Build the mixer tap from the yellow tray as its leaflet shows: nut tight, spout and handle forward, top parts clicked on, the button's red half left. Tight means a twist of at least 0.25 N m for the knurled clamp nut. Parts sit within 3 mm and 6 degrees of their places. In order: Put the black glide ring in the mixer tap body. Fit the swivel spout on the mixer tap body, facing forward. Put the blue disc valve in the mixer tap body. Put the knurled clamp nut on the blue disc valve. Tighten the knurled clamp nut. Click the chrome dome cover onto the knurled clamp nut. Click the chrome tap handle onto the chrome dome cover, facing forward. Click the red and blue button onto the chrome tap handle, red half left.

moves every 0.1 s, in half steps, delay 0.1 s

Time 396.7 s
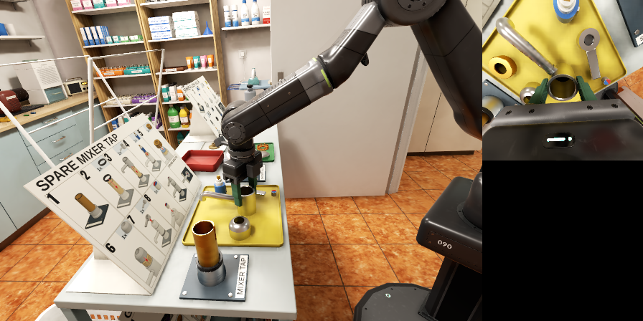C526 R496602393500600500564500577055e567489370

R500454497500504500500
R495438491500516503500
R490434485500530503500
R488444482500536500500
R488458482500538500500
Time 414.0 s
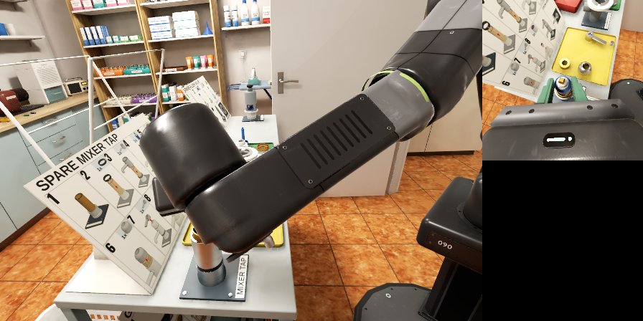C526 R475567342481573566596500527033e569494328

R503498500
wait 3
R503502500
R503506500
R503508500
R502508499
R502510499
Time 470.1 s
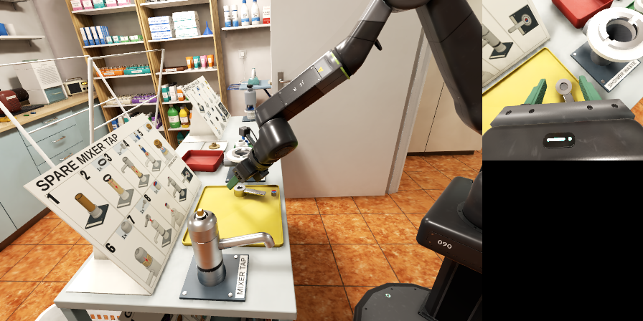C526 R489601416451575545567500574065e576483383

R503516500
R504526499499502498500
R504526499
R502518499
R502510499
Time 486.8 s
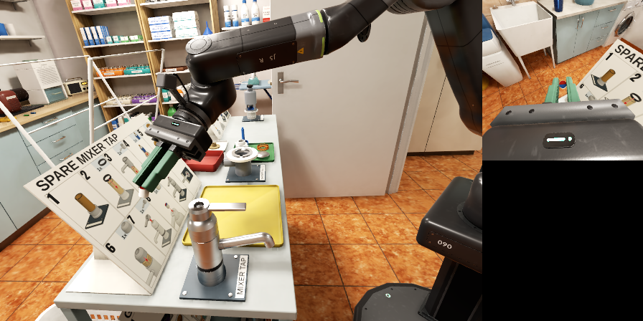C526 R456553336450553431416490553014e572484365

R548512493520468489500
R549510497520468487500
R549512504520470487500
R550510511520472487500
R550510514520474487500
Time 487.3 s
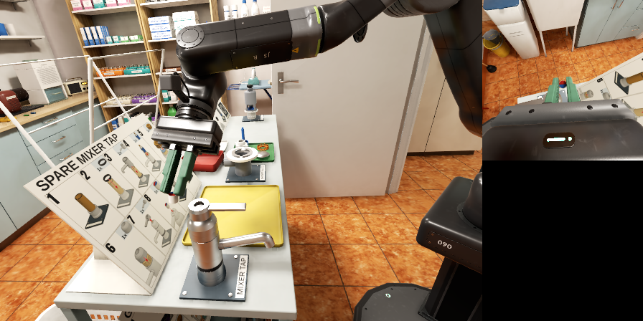C526 R468556336477569432404493526014e570486364

R541510513517478486500
R529514510512484490500
R518512506508490494500
R510506503
R506500501502498499500
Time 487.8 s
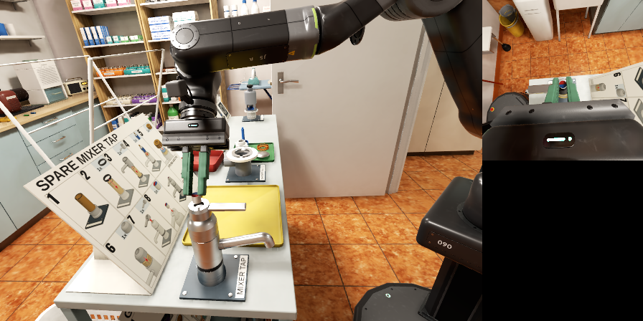C526 R475560339494579438401500510014e569487362

hold
hold
R503498500
R504500502
R504502502498502501500
R504506502
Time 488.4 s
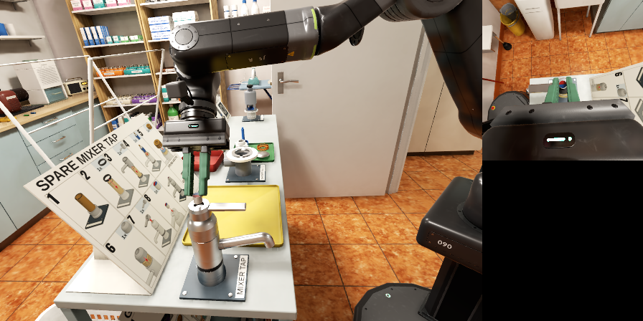C526 R476560339494579439400500509014e569487362

R504508502
R503510500
R502510499
R503510500
R504510499
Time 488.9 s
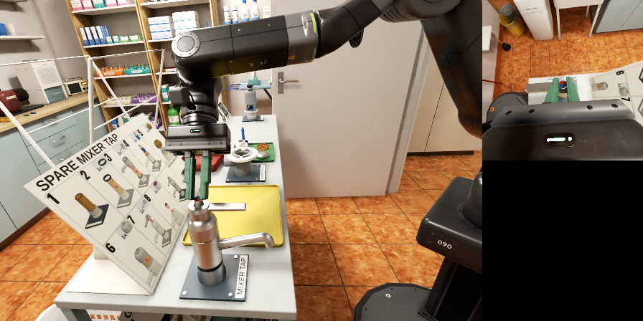C526 R476563340493578438401500510014e568487363

R504512499
hold
R504506499
R504500499
R504496499
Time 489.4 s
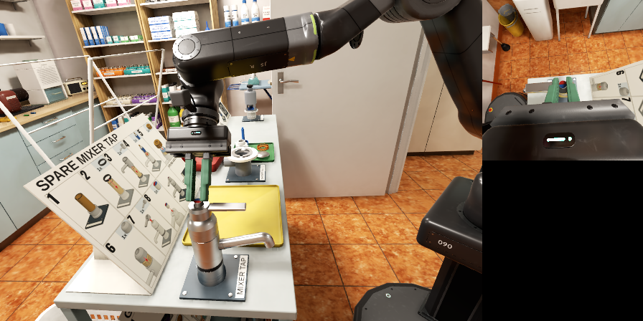C526 R476563340493578438401499510014e568488363

R504492499
hold
hold
R504496499
hold
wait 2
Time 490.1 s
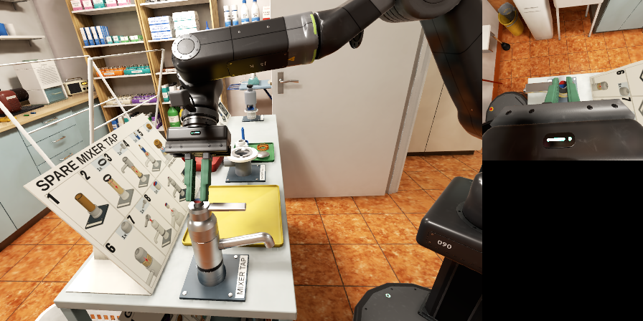C526 R476563339493579438401500510014e568487363

R503496500500500500531
hold
hold
hold
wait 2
R504490502
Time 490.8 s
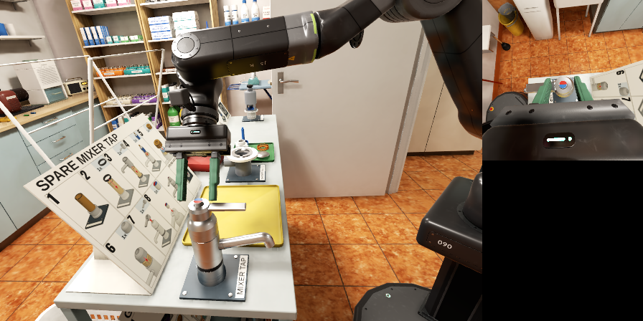C526 R476563339493579438401500510045e568487363

R506464508
R505438516
R507422528
R506420533
R506422536
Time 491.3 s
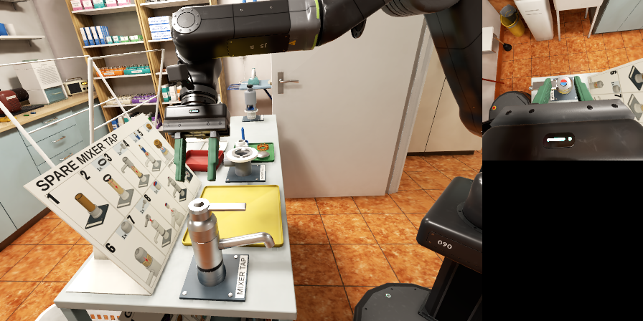C526 R476552343493579439401500510045e571485364

R507434531
R506450521
R504468512
R502484506
R502494503
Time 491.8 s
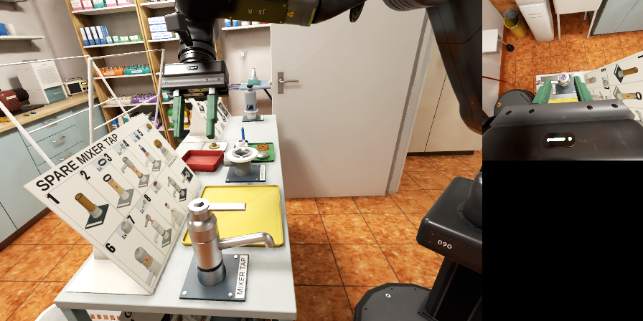C526 R477537350493579439401500511045e573483367

hold
hold
hold
hold
hold
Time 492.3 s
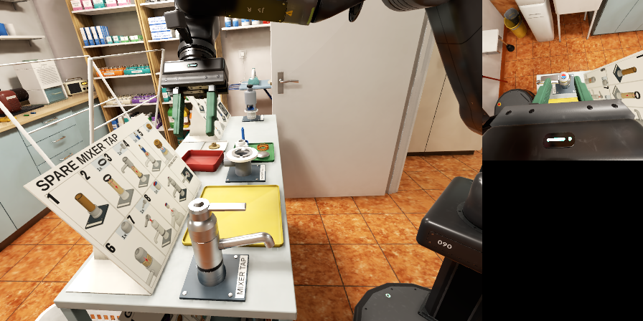C526 R477537350493579438401500510045e573483367

hold
hold
hold
hold
hold
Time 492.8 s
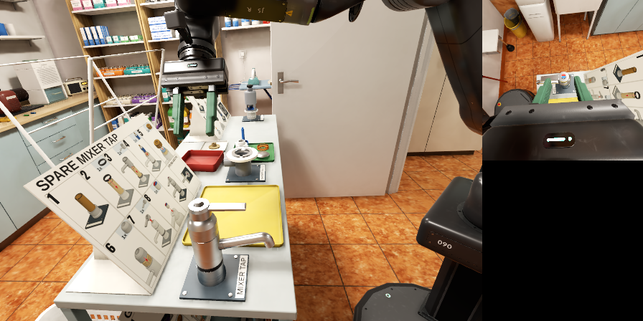C526 R477537350493579438401500510045e573483367

done
